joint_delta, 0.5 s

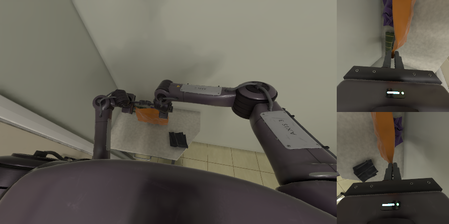R joints 79 -1 -102 78 -69 -32 76, 506 90 1041, 41 3 -91, 91 0 41, 2. L joints 4 8 17 105 -70 -80 -34, 508 299 1039, 41 6 -91, -91 1 -41, 9. Torso joints 940. Base. Head 9 57. Camera 126 16 1637, 53 8 -84, 15 -99 0

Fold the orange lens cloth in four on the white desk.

R499499500499502498499498 L499503497501502501501491 B500500500
